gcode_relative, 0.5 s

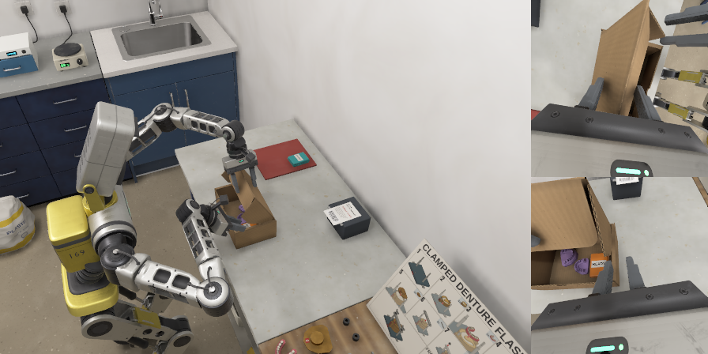R 435 -148 138, 76 0 -65, 7 -99 9, 24. L 508 -25 181, 4 -34 -94, -100 1 -5, 54. Base. Camera 139 -1064 1242, 29 67 -68, 92 -40 -1

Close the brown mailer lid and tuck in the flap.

T1 G91 G1 X-0.6 Y-8.8 Z5.1 A-2.4 B-1.0 C1.9 S24.2
T2 G91 G1 X-2.3 Y-0.2 Z-0.8 A-0.1 B-1.7 C0.1 S53.7
